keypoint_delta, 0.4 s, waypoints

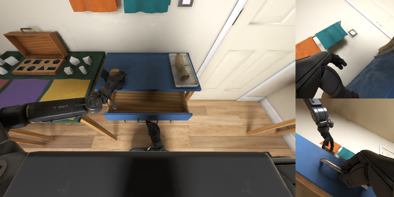R 3 589 196, -31 16 94, -5 -99 15, 0, tips 14 38 102, 21 44 105, 4 34 101, -9 36 47, -18 35 43. L -139 423 377, 33 64 69, -28 76 -58, 66, tips 12 0 104, 20 -78 106, 5 -79 105, -8 -34 55, -18 -32 50. Base. Head 0 58. Camera 1313, 0 85 53, 100 0 0

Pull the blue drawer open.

R500500485501499501501499501t502533476i492475485m499493495r500500500l500500500 L500500500499503497501496502t500500500i499499500m500500500r500500500l500500500 B500500500
